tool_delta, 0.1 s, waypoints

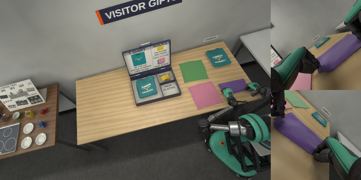R 836 1455 691, -3 99 14, -26 -14 95, 0, tips 13 46 123, 20 50 126, 3 46 125, -13 47 122, -27 49 109. L 644 1432 680, 1 84 54, 0 54 -84, 0, tips 14 -41 124, 21 -49 125, 4 -45 123, -13 -47 122, -27 -49 109. Base. Camera 2270, -14 87 47, 99 16 0

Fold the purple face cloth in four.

R500500504501500499500t507527485i499482492m502493496r500500500l500501500 L500501500501500500500t505469484i498520491m501504498r500499499l499499500 B500499500
